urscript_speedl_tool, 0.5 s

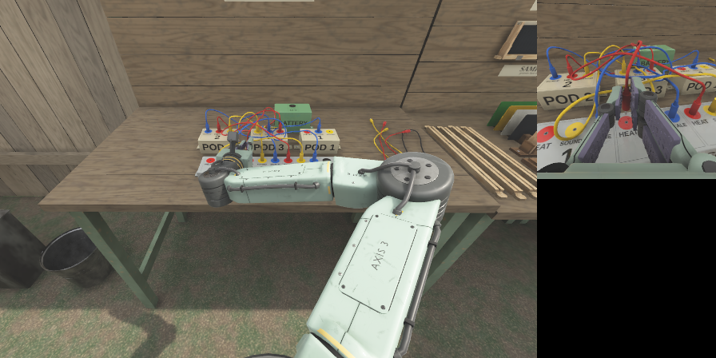R -67 387 619, 17 18 97, 98 0 -18, 11. Base. Head 0 40. Camera 502, 0 64 76, 100 0 0

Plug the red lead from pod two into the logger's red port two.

speedl(in_tool([-0.002, -0.002, 0.006, 0.00, 0.01, 0.00]), a=5)
rq_move(255)
set_base([0.000, 0.000, 0.000])
set_head([0.00, 0.00])
